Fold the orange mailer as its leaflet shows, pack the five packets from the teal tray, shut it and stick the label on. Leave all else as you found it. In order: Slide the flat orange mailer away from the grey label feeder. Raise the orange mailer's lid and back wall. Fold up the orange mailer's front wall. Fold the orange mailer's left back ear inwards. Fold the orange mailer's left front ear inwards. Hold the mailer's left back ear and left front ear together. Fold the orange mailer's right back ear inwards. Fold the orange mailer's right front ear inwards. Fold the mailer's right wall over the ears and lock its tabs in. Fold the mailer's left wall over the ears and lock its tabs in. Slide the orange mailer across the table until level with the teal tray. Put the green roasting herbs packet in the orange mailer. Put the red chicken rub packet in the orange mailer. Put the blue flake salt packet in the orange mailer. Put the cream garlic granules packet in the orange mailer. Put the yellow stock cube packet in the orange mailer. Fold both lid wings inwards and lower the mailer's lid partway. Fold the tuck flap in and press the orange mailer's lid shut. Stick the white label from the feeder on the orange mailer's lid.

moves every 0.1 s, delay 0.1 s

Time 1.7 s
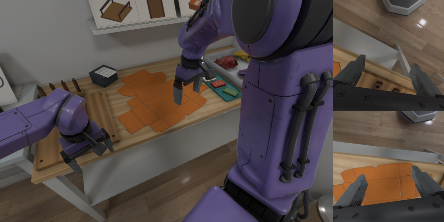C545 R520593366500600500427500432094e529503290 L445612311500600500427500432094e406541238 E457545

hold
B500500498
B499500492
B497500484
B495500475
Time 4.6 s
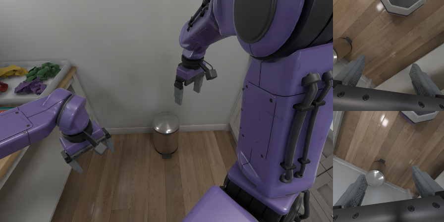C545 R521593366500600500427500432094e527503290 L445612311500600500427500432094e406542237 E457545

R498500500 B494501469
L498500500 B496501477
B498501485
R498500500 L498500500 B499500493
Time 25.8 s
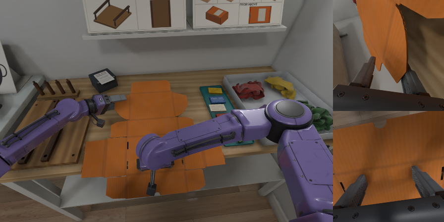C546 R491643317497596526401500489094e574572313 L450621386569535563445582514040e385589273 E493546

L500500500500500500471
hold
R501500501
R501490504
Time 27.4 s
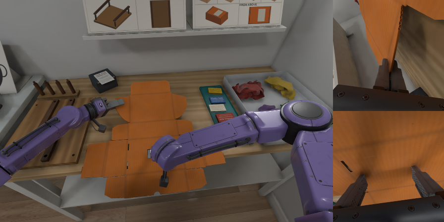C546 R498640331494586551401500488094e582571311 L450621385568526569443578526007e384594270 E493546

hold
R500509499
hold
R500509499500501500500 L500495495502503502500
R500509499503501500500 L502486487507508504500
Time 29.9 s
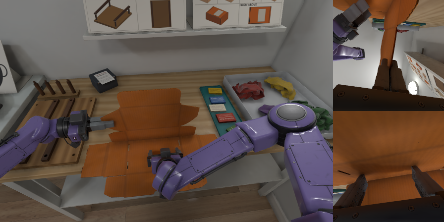C546 R498639331492566575401500489094e578574313 L455603337596512524478481596007e371592246 E493546

L505510472520507508500
L505514472521505507500
L506518473521504506500
L506520473521503505500
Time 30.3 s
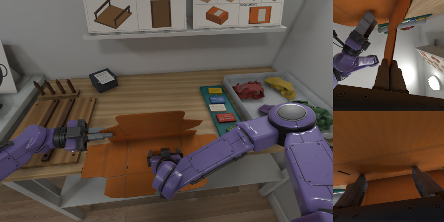C546 R498639331492566575401500489094e578574313 L456607327597513521486456589007e369589240 E493546

L506522474521502505500
L505523474521502505500
L505520479517502505500
L504514488510501503500
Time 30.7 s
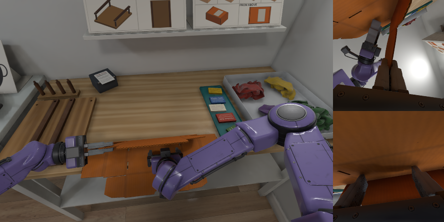C546 R498639331492566575401500489094e578574313 L457613318597511523490434575007e368586233 E493546

L503504501500502503500
L501494514490505503500
L500487524483508504500
L500484530479510505500
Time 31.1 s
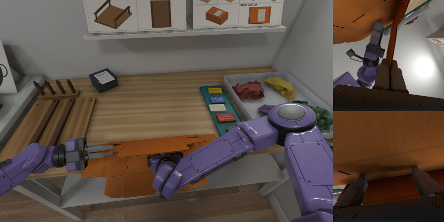C545 R498639331492566575401500489094e578574313 L457612319597514520494435576007e368586234 E493546

L500484533478510505500
L500484534477510505500
L500486534478510504500
L500489534478510503500
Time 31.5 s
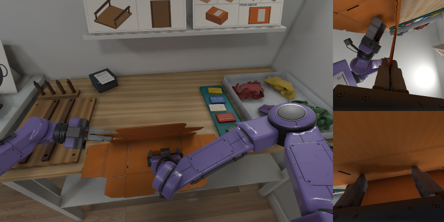C545 R498639331492566575401500489094e578574313 L455606328598522504507455589007e371590247 E493546

L500492534478511502500
L500495533478511501500
L500496533479510501500
L500498532479507500500
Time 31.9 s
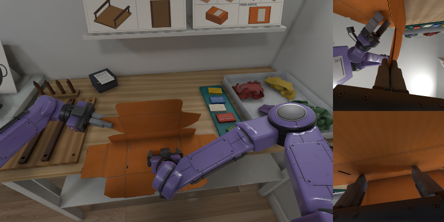C546 R498639330492566575401500489094e578574313 L454603339596522485520479596007e379591264 E493546

L500499531479503500500
L499501530479497499500
L499503529479493499500
L499504529478490499500
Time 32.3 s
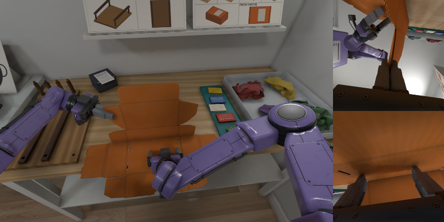C546 R498639330492566575401500489094e578574313 L453602349596515478521504598007e390590278 E493546

L500504525482491500500
L500502517488494500500
L501501509
hold
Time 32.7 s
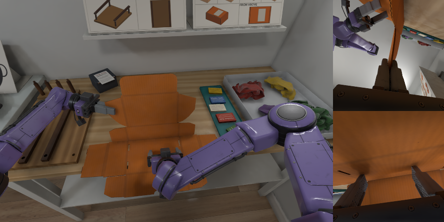C546 R498639330492566575401500489094e578574313 L453603354598512483514519597007e393590281 E493546

hold
hold
L500502506495496501531
L500503510491492502500
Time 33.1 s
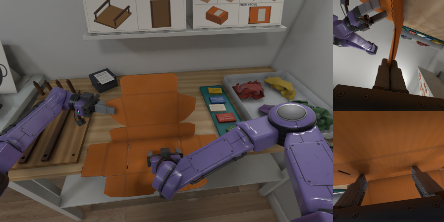C546 R498639331492566575401500489094e578574313 L453603355598512484513519597009e393590281 E493546

L499506513488488503500
L494506514488488502500
L477503510492491502500
L458498505495493502500
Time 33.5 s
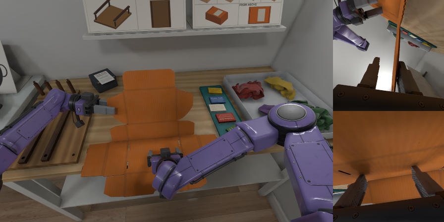C546 R498639331492566575401500489094e578574313 L452604358599513495501532595038e390589279 E493546

L456497496495491504500
L467499487494487507500e466491462
L482503480492484510500e462490452
L492504478492483511500
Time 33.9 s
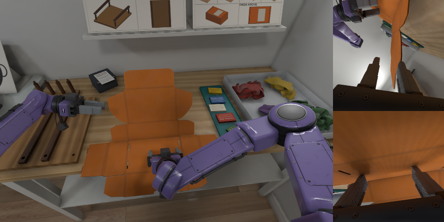C546 R498639331492566575401500489094e578574313 L439603356598519506488537592038e383587272 E493546

L496504477492483512500
L497504477492482511500
L497504477492482511500
L497505476492482511500
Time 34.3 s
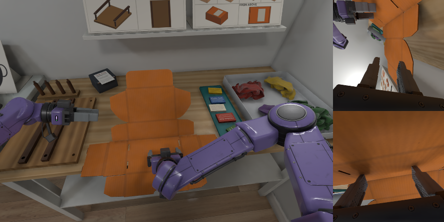C546 R498639331492566575401500489094e578574313 L437604348591533524463542583038e372582255 E493546

L496505477492482511500
L496505477492482511500
L497505479492483511500
L499506480492483511500
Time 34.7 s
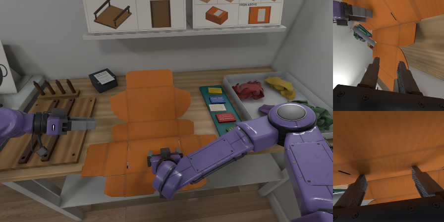C546 R498639331492566575401500489094e578574313 L436606339579547539441543569038e367576240 E493546

L500508483492483511500
R502510501496500500500 L501510485492482511500
R503496504493500499500e508495498 L502511488492482512500
R504481508488500499500e515485496 L504513491491482512500e500497495
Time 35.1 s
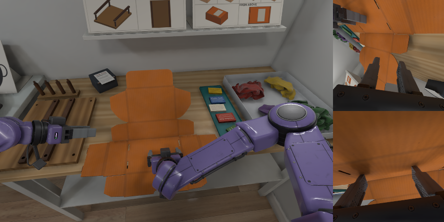C546 R498639331492566574401500489094e578574313 L436608332563560549423539551038e366573231 E493546

R505474514484500498500e519480494 L505514492491482512500e500500504
R505475516480500498500e519481493 L506514492492482511500
R504481517478500498500e516485494 L506514492493482511500
R504484518477500498500e509490496 L507514494493482512500
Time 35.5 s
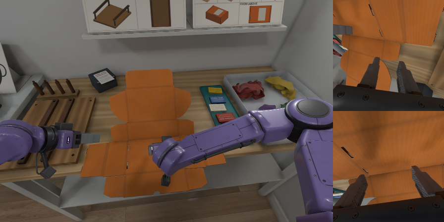C546 R500630335494582557401501489094e585567310 L438612328541574554409531527038e366573231 E493546

R504484519477500498500 L507515496492481512500
R505485519477500498500 L508516496492481512500
R505485519477500498500 L508516495492481512500
R505485517479500498500 L507514496493482511500
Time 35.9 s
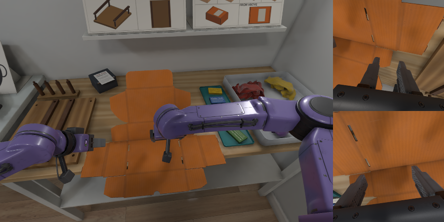C546 R501627341496593537401500489094e586565309 L440618327521582553402520507038e367574239 E493546

R503489512485500499500 L505510497495488508500
L503505499498493504500
hold
hold
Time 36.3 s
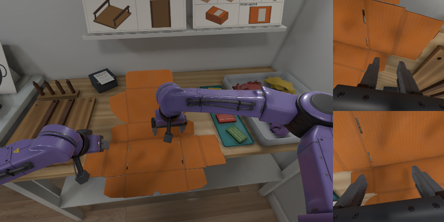C546 R502624344497598521401499489094e584563309 L442621326506586551401512492038e370574249 E493546

hold
hold
B496500500
B484500499
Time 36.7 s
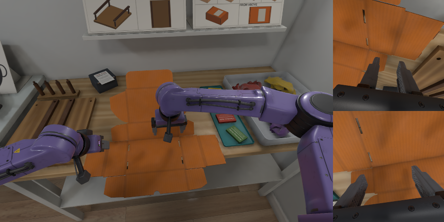C546 R502624344497598521401500489094e584563309 L442621326506586551401512492038e370574250 E493546

B468500498
B455500497
L501497494 B450500497
B455500497
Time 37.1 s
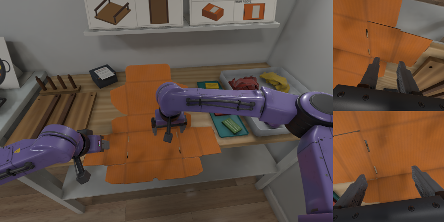C546 R502624344497598521401500489094e584563312 L442621326506586551401512492038e369574252 E493546

B467500498
B483500499
hold
hold
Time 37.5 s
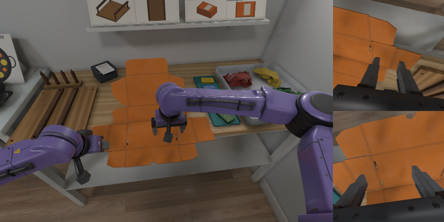C546 R502623345497598521401500489094e584563311 L442621326506586551401512492038e370574251 E493546

hold
hold
hold
hold
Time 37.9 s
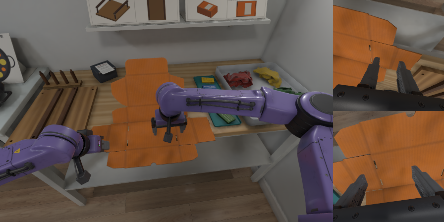C546 R502624345497598521401500489094e584563310 L442621326506586551401512492038e370574250 E493546

hold
hold
hold
R494504519499500500489
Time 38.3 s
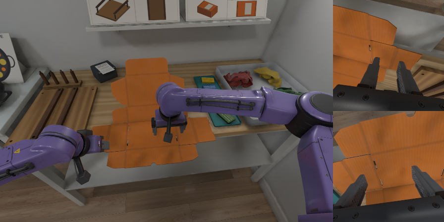C546 R502624344497598521401500489094e584563309 L442621326506586551401512492038e370574250 E493546

R488508540e476509508 L503501498500500500462
R484513556498500499500e463514511 L515511493502499502500
R483517558498500499500e460520510 L529521485503499503500
R487529546 L541528478500499504500
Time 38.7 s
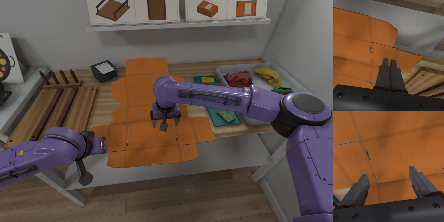C546 R498627360498598518401500489083e574567312 L446625324504585552401510492000e371575253 E493546

R492539531499500500500 L545529476498499504500
R496538517 L546530475498499505500
R498528508 L546531475500499505500e536519550
R499518502 L546531475506499506500e543524550
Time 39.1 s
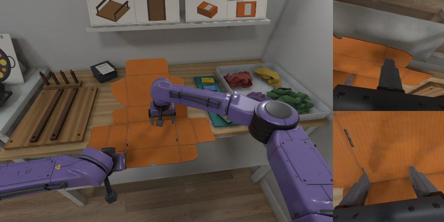C546 R496638368499599517401500489083e567573314 L459634317500586551401505490000e377578265 E493546

R500514500 L544532478510498506500e549529547
R500513499 L533534495511499504500e540528532
R500514499 L519534513508499502500
R500515500 L506516521505500501500
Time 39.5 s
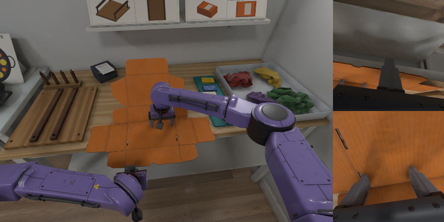C546 R495642369498598518401500489083e566575314 L473645312493580559401500489000e392586281 E493546

L498491520
L494466520
L490452523e486474495
L485452530
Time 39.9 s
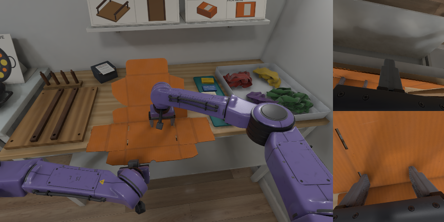C545 R495642369498598519401500490083e566576315 L472639319493578562401500489000e393584283 E493546

R501515499 L482458534
L483469540
R501515499 L487478546e496491497
L491491551e500498501
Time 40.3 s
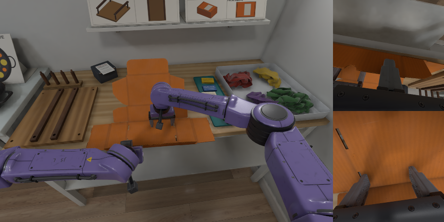C545 R495642369498598519400500490082e566576315 L468629329493579561401500489000e390578281 E493546

L493504552e505505504
L494516545e507508505
L495519534e506509504
L498507512e500504500
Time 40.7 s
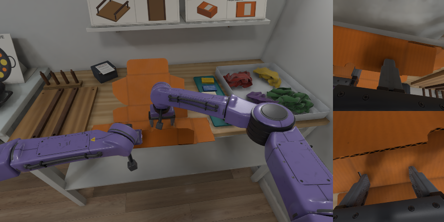C546 R495642369498598519400500490082e566576315 L466629344493579561401500489000e391579282 E493546

L501492490e496498497
L503485471
L503488460499500499500
L495501452494501495500
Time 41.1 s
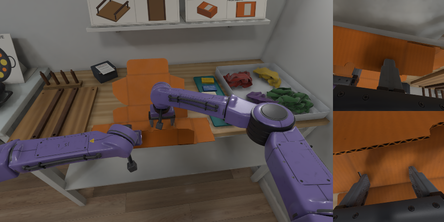C545 R495642369498598519400500490082e566576315 L466627340493578562401500489000e390579282 E493546

L488513450489502492500e471504469
L487514463490502492500e474507470
Le485504482
hold
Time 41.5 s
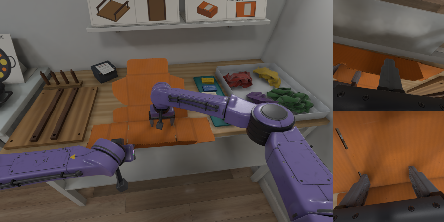C545 R496642369498598519400500490082e567576315 L463630325501584555401507491000e382579272 E493546

hold
L500502501
hold
R501504496 L489502500499501497500
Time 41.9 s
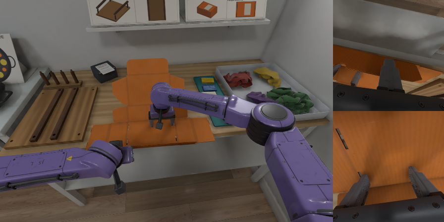C546 R495641369498598519400500490082e566575315 L463630324501584554401507491000e382579272 E493546

R502483491e510490499 L470501497497503492500
R502463485499497500500e514483499 L451500494496505487500
R501444482500495500500e515473498 L441499489496506485500
R500447479500490500511e513476498 L444499493496507484500
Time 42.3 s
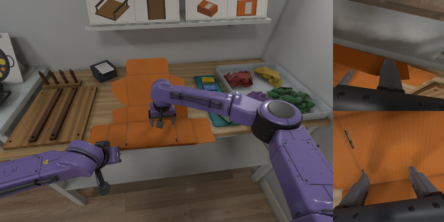C546 R496635365498598517401500488083e568573313 L452630321511586550402517494000e374578258 E493546

R500461481500484500500e514484497 L453500505495507482500
R500477484500480500500e514493497 L466501523493506481500
R500487486499477500500e511498498 L478502539492506481500
R500492486499477499500e510501498 L486502549493505483500
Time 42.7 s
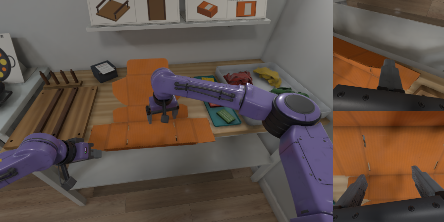C546 R496622359494598518404500470094e574567313 L437630325533584543407536499000e367575236 E493546

R499495486499477499500e510504498 L489501556496504486500
R499496486500477500500e508506499 L489501560499503489500
R499497487500477500500 L489501563501502492500
R499498487500477500500 L490503564502501493500
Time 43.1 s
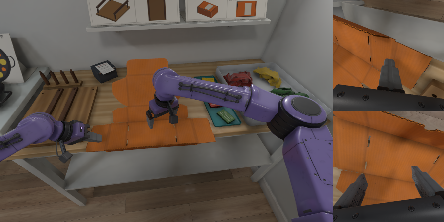C546 R496620354490598515416500445094e577568312 L433631344548580537414551501000e369578247 E493546

R499498487500477500500 L493505564502501495500e523512548
R499498487500477500500 L497509563501501496500e529514551
R499498486500477500500 L502512563e535514551
R500498487500477500500 L505515563e543514554
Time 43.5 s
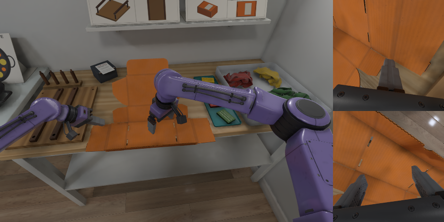C546 R495619350487598512434500425094e580569311 L431633365554576536418557503000e376581263 E493546

R500498487499477500500 L507516563e551512553
R500498487499477500500 L507514552501499501500e548510544
R499498486500477500500 L505509531
R499498486500477500500
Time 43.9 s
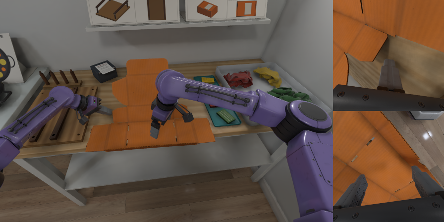C546 R495618345484598508457500410094e581571311 L432638385555575536419558503000e392586280 E493546

R499497485500477500500e503505499
R499497486500477500500e503506499
R500498486500477500500e500506500
R500501487500478499500e500506500
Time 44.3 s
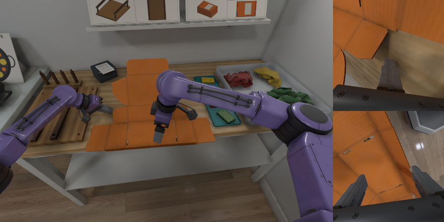C546 R495617341482598503483500401094e583573311 L433638387554575537418557503000e396586283 E493546

R500505487500479500500e499510500
R500516489500483500500
R500532494500490500500
R500546500e501526497
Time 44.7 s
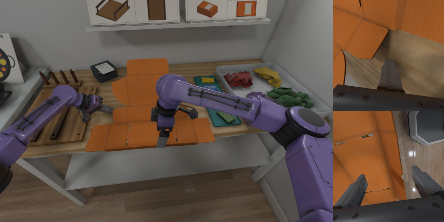C546 R495622337482598499508500400094e583577310 L433638387554575537418557503000e395586283 E493546

R500553506e497530497
R499547507e497526497
R499534505e498520497
R500522502e499512498
